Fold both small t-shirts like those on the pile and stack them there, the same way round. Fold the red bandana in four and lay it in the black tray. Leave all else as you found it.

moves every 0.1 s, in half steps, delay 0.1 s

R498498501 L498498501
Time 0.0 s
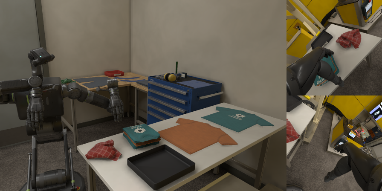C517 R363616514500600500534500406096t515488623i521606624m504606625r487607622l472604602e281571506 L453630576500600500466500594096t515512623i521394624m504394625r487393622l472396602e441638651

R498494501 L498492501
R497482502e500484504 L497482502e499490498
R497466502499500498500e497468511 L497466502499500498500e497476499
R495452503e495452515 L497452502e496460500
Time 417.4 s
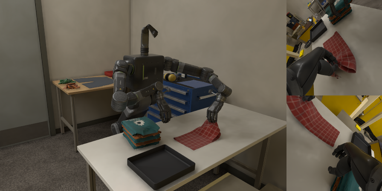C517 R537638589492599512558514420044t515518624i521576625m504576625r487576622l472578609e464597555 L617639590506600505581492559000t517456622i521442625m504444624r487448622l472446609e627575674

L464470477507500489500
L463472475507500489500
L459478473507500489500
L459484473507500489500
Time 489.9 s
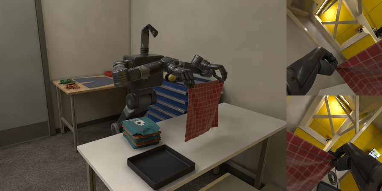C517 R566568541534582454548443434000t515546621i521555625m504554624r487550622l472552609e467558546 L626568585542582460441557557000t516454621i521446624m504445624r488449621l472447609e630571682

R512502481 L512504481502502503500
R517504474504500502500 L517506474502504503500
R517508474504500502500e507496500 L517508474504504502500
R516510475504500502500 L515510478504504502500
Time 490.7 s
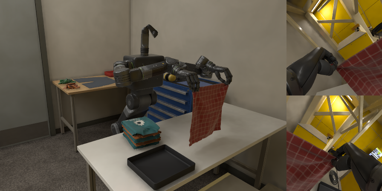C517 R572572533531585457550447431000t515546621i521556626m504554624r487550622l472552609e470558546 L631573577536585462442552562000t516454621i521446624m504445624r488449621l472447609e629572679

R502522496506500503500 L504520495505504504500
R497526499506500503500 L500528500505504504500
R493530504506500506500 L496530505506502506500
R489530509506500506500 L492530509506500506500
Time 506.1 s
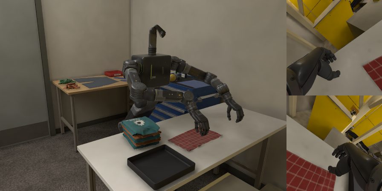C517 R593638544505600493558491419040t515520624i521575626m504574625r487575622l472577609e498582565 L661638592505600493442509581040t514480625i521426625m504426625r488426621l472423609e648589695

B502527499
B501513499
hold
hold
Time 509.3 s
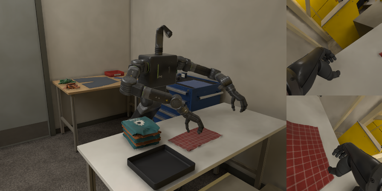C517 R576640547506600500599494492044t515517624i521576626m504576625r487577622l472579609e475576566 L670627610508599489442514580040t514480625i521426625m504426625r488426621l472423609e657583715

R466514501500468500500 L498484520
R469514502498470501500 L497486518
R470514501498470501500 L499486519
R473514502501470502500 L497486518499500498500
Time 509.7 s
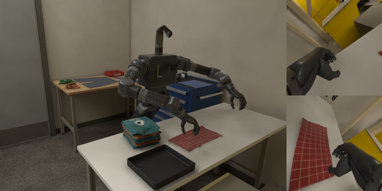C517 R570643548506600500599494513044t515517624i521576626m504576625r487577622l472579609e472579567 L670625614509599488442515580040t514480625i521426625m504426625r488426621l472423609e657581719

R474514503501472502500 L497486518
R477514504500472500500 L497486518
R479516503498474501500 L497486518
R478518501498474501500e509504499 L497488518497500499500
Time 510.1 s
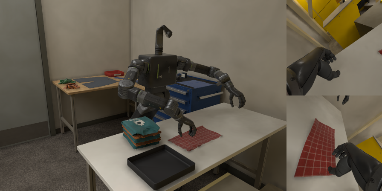C517 R565647548505600502595494532044t515517624i521576626m504576625r487577622l472579609e473582568 L670622617509599488442515580040t514480625i521426625m504426625r488426621l472423609e657580722

R480520502498474501500 L496488516
R482520501500476500500 L497488515
R483522503501478502500 L496488514
R485522502499478503500 L496490514
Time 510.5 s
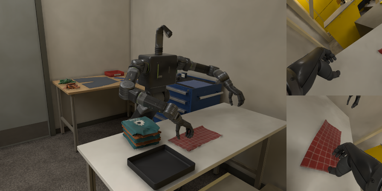C517 R561651548504600502588495548044t515517624i521576626m504576625r487577622l472579609e475584568 L669620620510599487442517580040t514480625i521426625m504426625r488426621l472423609e657578726

R486522504498480501500 L496490514
R486520504500480500500 L496490514499500498500
R488518503500482500500 L495490512
R490516503500484500500 L494492510
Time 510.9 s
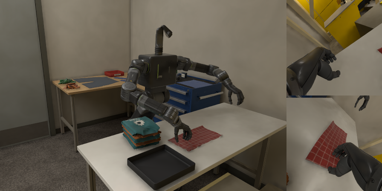C517 R559656548503600503580496560044t515517624i521576626m504576625r487577622l472579609e478586569 L669619622510599486442517580040t514480625i521426625m504426625r488426621l472423609e656577728

R494510501 L497494506
hold
hold
hold
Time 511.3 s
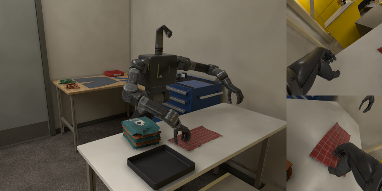C517 R558657549503600503577496564044t515517624i521576626m504576625r487577622l472579609e479587569 L669618623510599486442517580040t514480625i521426625m504426625r488426621l472423609e656577729

hold
hold
hold
L498500501
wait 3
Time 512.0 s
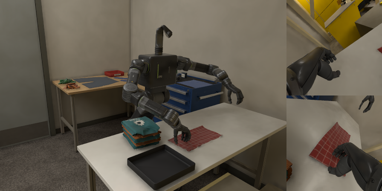C517 R558657548503600503577496564044t515517624i521576626m504576625r487577622l472579609e479587569 L669618623510599486442517580040t514480625i521426625m504426625r488426621l472423609e656577729

R498504501
R498508501
R498514501
R498514501
R498514501
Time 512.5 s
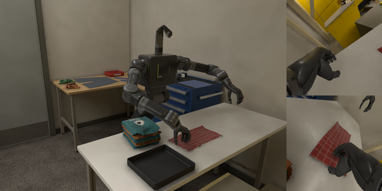C517 R558660548503600503577496564044t515517624i521576626m504576625r487577622l472579609e480588569 L669618623510599486442517580040t514480625i521426625m504426625r488426621l472423609e656577729

R499512503t500502500i500498500m500498500r500498500l500498500
Rt500505500i500497500m500499500
R501504506t501512498i499494499m500497499r500496500l500496500
Rt501518497i499491498m500496499
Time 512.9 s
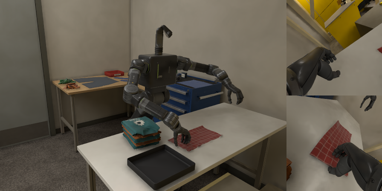C517 R558661548503600502577496564041t515519624i521574625m504575625r487575622l472577609e480589569 L669618623510598486442517580040t514480625i521426625m504426625r488426621l472423609e656577729

R504502507t501515497m500495499r500494500l500494500 L498498501
R504500507t501512497i500493499m500495499r500494500l500494500
R504498507t501510497i500494499m500495499r500494500l500494500
R503498505t500508498i500494499m500495500r500496500l500496500
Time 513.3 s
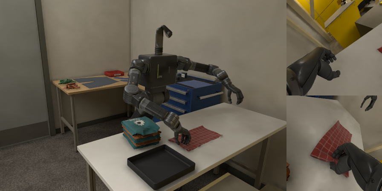C517 R559662549503600503577496564015t516537621i520564624m504569624r487568622l472570609e481589570 L669618623510599486442517580040t514480625i521426625m504426625r488426621l472423609e656577729

R502498503i500495499m500496500r500496500l500497500
R502498503t500504500i500496500m500496500r500496500l500497500
R502498503t500504500i500496500m500497500l500496500
R503498505t500504499i500496500m500496500r500497500l500496500
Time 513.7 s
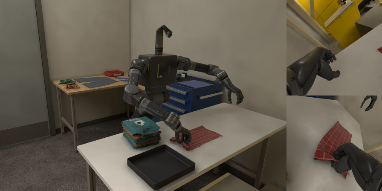C517 R560662550503600503577496564003t517543620i520559623m504564624r487563622l472566609e481589570 L669618623510599486442517580040t514480625i521426625m504426625r488426621l472423609e656577729

R503498505t500505499i500495499m500496500r500496500l500496500
R503498505t500506498m500496499r500496500l500497500
Ri500494498r500497500l500497500
R502498503t500507497m500497499r500497500
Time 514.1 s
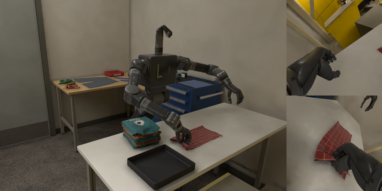C517 R561662551503600503577496564000t517544620i521558624m504560624r487559622l472561609e481589570 L669618623510599486442517580040t514480625i521426625m504426625r488426621l472423609e656577729

R502498503t500507498i500493498
R503498505l501499500
R503500505m501497500l501498500
Rt500508497i499492498r500499500
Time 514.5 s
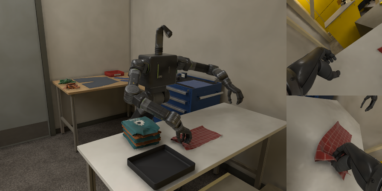C517 R561662551503600503577496564000t517544621i521558624m504559624r487556622l472559609e482590570 L669618623510599486442517580040t514480625i521426625m504426625r488426621l472423609e656577729

hold
Rt500509496i500491497m500496499r500498500l500499500
Ri500491497l500499500
Rt500510496
Rl500499500
R497500502r500499500
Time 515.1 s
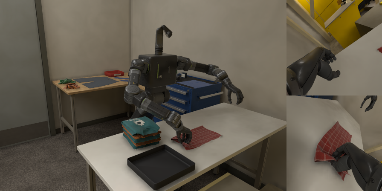C517 R562662552503600503577496564000t517544622i521558625m504557625r487553622l473556609e482590570 L669618623510599486442517580040t514480625i521426625m504426625r488426621l472423609e656577729

Rt500511496i499491497m500496499
Rl500499500
hold
Ri500490496r500499500
Rt500512495m500496498l500499500
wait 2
Ri499490497
hold
R498494501
R498486501
R499478503i499490496
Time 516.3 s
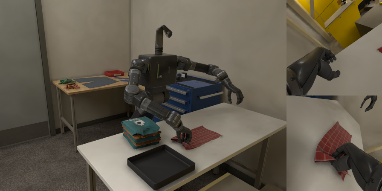C517 R562661552503600503577496564000t516543622i521557625m504556624r487553622l473554609e481589569 L669618623510599486442517580040t514480625i521426625m504426625r488426621l472423609e656577729

R501472502e496480493
R501470502
R501470502
R500476504
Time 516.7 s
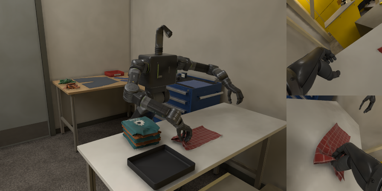C517 R562656552503600503577496564000t516543622i521557625m504556624r487553622l473554609e480586568 L669618623510598486442517580040t514480625i521426625m504426625r488426621l472423609e656577729

R501478502
R498486501
hold
R498498501
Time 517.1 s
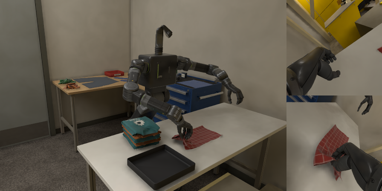C517 R562653552503600503577496564000t516543622i521557625m504556624r487553622l473554609e480585568 L669618623510599486442517580040t514480625i521426625m504426625r488426621l472423609e656577729

hold
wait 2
R503488505498500501500
R507478508498500504500
R510470510498500504500
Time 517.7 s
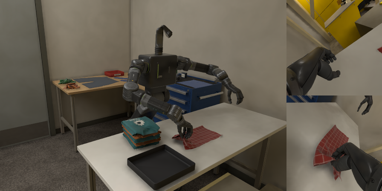C517 R563652553503600502577497564000t516543622i521557625m504556624r487553622l473554609e480584568 L669618623510599486442517580040t514480625i521426625m504426625r488426621l472423609e656577729

R511468512498500504500
R514468513497500502500
R515468514496500505500
R518470515496500505500
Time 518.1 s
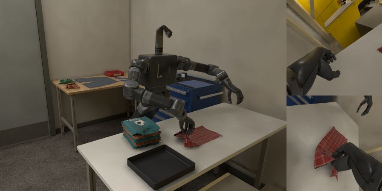C517 R566645555499600500577501564000t516543622i521557625m504556624r487552622l473554609e481581567 L669618623510599486442517580040t514480625i521426625m504426625r488426621l472423609e656577729

R519472517496500505500
R523474519496500505500
R525476523496500505500
R530476524494500506500
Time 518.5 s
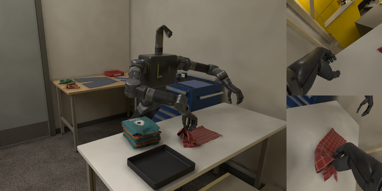C517 R571640559496600497577505564000t516543622i521557625m504556624r487552622l473554609e484578566 L669618623510599486442517580040t514480625i521426625m504426625r488426621l472423609e656577729

R531476526494500506500e531478494
R535478528495500507500
R536478530495502507500
R540480533494502506500
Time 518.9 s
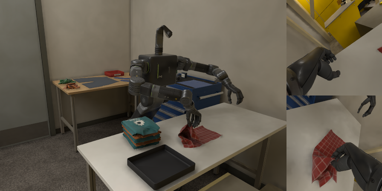C517 R577637563492599493576511564000t516543622i521557625m504556624r487552622l473554609e489575565 L669618623510599486442517580040t514480625i521426625m504426625r488426621l472423609e656577729

R540482533494500506500
R542484533494500506500
R542488533495502507500
R541492532493502508500
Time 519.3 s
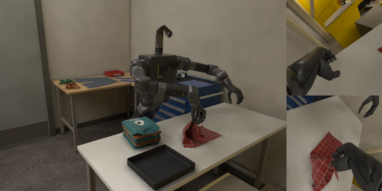C517 R586633570486598489576518562000t516543622i521557625m504556624r487552622l473554609e500572566 L669618623510598486442517580040t514480625i521426625m504426625r488426621l472423609e656577729

R540496533493500508500e553484509
R540500533491500508500
R540504533491500508500
R538512534492502509500
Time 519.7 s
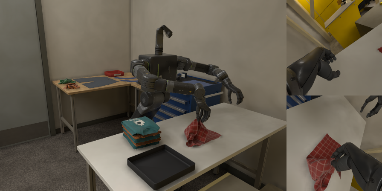C517 R594634576480597484575526561000t516543622i521557625m504556624r487552622l473554609e511570568 L669618623510598486442517580040t514480625i521426625m504426625r488426621l472423609e656577729

R538516534492502509500
R537520532492500509500
R537522532492500509500
R535524528492502509500
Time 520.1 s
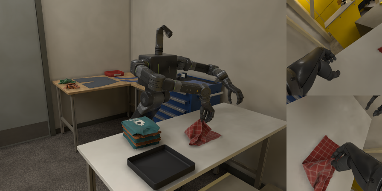C517 R601637582474594479574533559000t516544622i521557625m504556624r487552622l473554609e520570571 L669618623510599486442517580040t514480625i521426625m504426625r488426621l472423609e656577729

R535524528493502508500
R531524526493500508500e557504534
R528524525493500508500
R526524522492500507500
